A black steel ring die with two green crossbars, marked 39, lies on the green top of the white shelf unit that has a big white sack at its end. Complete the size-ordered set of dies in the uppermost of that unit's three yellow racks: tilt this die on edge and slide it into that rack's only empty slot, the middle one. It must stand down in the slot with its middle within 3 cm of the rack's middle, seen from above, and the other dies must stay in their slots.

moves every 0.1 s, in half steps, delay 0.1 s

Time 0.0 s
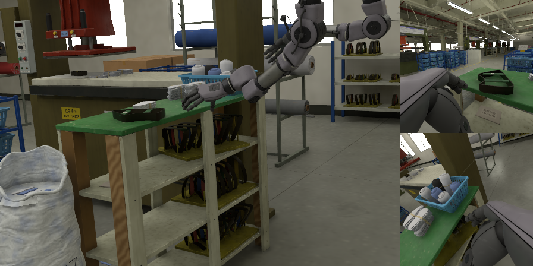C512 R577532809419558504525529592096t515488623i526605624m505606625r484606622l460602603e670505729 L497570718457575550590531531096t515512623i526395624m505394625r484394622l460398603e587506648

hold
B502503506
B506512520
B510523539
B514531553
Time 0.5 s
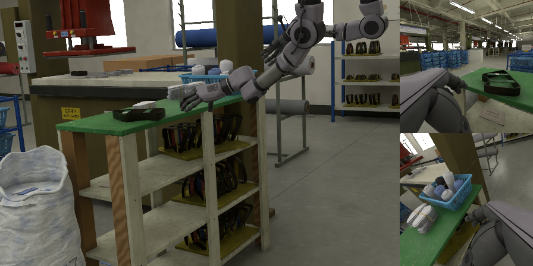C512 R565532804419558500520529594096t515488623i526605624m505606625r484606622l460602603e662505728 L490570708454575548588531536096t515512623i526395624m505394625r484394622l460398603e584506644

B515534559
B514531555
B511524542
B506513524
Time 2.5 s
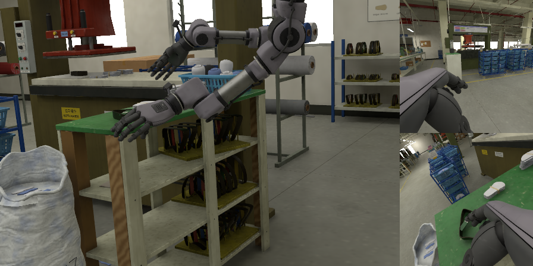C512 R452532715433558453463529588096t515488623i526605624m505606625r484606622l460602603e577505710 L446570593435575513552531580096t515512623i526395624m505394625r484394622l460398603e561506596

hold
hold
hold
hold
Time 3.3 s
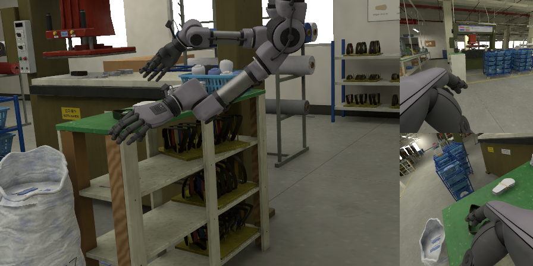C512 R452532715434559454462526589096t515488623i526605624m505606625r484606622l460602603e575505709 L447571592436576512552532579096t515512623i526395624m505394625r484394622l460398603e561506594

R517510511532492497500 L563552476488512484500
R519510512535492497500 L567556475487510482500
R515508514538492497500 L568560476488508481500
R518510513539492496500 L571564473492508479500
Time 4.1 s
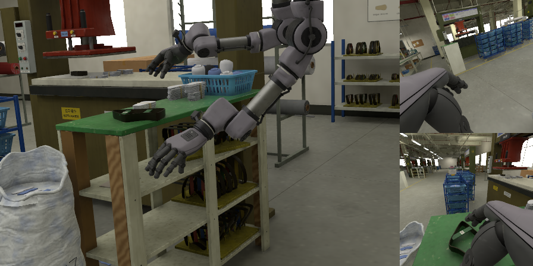C512 R460537722443581486450479584096t515488623i526605624m505606625r484606622l460602603e581504705 L478598580460591509567522571096t515512623i526395624m505394625r484394622l460398603e573507586

R520512516538492491500 L554548474504496490500
R518512513538492491500 L546538477505496491500
R516512512536490490500 L523520486503496494500
R519512515538490489500
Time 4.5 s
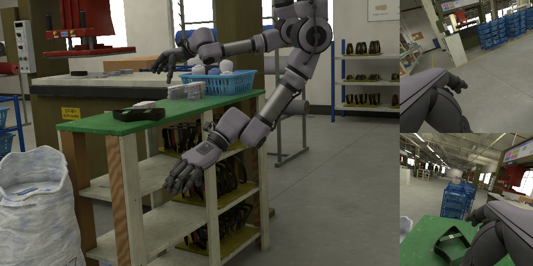C512 R464540725449586506442461572096t515488623i526605624m505606625r484606622l460602603e583504705 L486604576464593510566517573096t515512623i526395624m505394625r484394622l460398603e575507582

R519510515536490490500
R518510513536490490500
R518512513536488490500
R516512515536488490500
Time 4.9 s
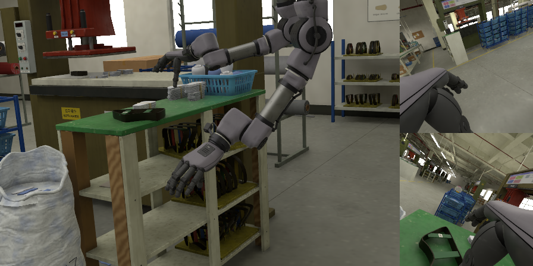C512 R468542729454586523435450557096t515488623i526605624m505606625r484606622l460602603e586503706 L486604576464593510566517573096t515512623i526395624m505394625r484394622l460398603e575507583

R516510515535488489500
R516510512535488489500 L500500500
R516512512536488487500
R518512513535488489500
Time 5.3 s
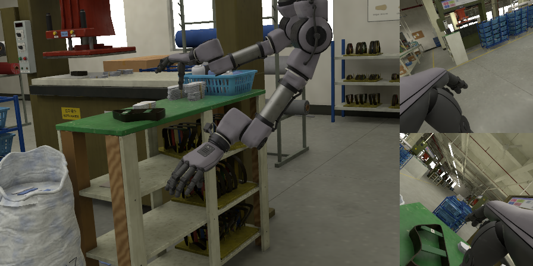C512 R472544733459580544425443534096t515488623i526605624m505606625r484606622l460602603e588502709 L486604577464593510566517573096t515512623i526395624m505394625r484394622l460398603e575507583

R515510514533488487500
R513510512532488489500
R510508509528488490500
R510508507521490492500
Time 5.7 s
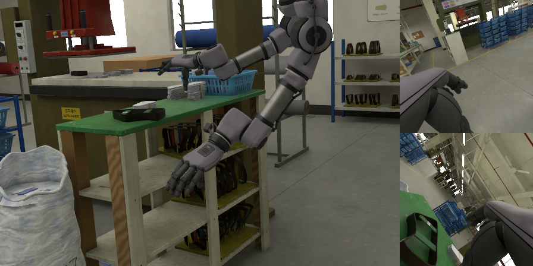C512 R474546735460572557419443515096t515488623i526605624m505606625r484606622l460602603e590500713 L486604577464593510566517573096t515512623i526395624m505394625r484394622l460398603e575507583

R507504504513494495500
R503502503
hold
hold
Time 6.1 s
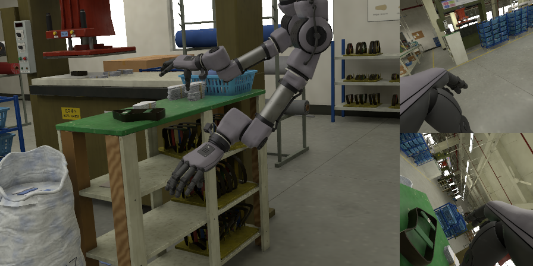C512 R475546736461570559418444511096t515488623i526605624m505606625r484606622l460602603e590500714 L486604577464593510566517573096t515512623i526395624m505394625r484394622l460398603e575507583

R483514504493500490500
R466528507485498481500
R454536509481496474500
R452538510480494471500
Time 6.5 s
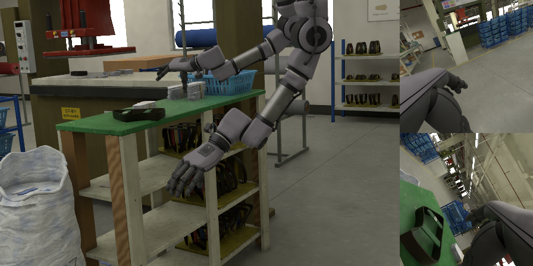C512 R470551737468579552412455515096t515488623i526605624m505606625r484606622l460602603e584502713 L486604577464593510566517573096t515512623i526395624m505394625r484394622l460398603e575507583

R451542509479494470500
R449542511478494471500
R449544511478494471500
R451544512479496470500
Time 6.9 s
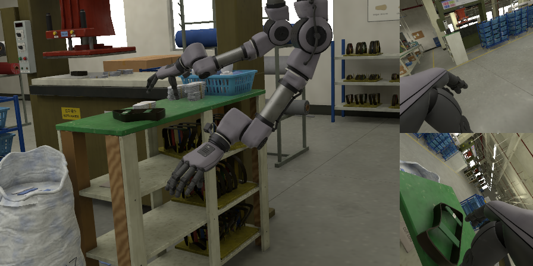C512 R459562739486592536403479516096t515488623i526605624m505606625r484606622l460602603e570505712 L486604577464593510566517573096t515512623i526395624m505394625r484394622l460398603e575507583

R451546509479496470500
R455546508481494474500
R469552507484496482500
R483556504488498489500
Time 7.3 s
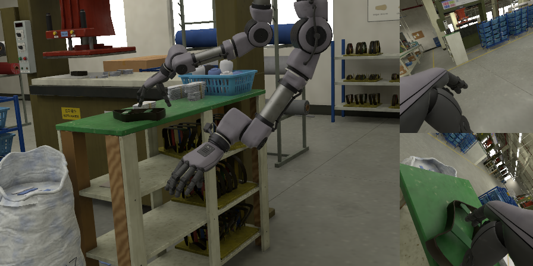C512 R451573741501597523401498514096t515488623i526606624m505606625r484606622l460602603e552504712 L486604577464593510566517573096t515512623i526395624m505394625r484394622l460398603e575507583

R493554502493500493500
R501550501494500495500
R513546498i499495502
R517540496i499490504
